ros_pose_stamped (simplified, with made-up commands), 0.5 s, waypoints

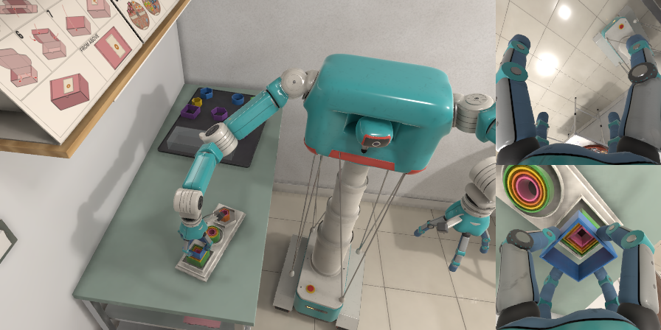R 522 -455 956, -1 1 -100, 99 -13 -1, 60, tips 0 -36 123, 36 0 123, 0 37 123, -37 0 123. L 475 212 1223, 0 0 -100, 0 -100 0, 126, tips 0 73 123, 73 0 123, 0 -73 123, -73 0 123. Base. Camera 1078 -105 1929, -69 -22 -69, -31 95 1
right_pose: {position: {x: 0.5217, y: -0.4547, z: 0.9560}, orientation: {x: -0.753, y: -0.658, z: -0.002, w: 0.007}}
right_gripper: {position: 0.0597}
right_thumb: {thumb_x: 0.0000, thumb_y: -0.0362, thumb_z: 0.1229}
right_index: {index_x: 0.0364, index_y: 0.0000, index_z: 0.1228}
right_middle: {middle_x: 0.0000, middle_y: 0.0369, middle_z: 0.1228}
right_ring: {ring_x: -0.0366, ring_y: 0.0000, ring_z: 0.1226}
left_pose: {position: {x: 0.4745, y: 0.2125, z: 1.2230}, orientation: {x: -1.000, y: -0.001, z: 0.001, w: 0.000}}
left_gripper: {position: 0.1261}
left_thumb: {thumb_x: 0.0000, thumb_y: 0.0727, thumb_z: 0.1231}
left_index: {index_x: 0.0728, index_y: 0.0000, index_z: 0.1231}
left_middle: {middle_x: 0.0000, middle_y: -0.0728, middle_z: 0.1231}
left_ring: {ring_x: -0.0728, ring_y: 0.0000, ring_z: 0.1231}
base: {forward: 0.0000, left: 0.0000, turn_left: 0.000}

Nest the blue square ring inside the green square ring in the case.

right_pose: {position: {x: 0.5292, y: -0.4544, z: 0.9438}, orientation: {x: -0.751, y: -0.660, z: -0.004, w: 0.003}}
right_gripper: {position: 0.0452}
right_thumb: {thumb_x: 0.0000, thumb_y: -0.0250, thumb_z: 0.1202}
right_index: {index_x: 0.0197, index_y: 0.0000, index_z: 0.1183}
right_middle: {middle_x: 0.0000, middle_y: 0.0199, middle_z: 0.1184}
right_ring: {ring_x: -0.0198, ring_y: 0.0000, ring_z: 0.1180}
left_pose: {position: {x: 0.4740, y: 0.2122, z: 1.2232}, orientation: {x: -1.000, y: -0.001, z: 0.001, w: 0.000}}
base: {forward: 0.0000, left: 0.0000, turn_left: -0.001}
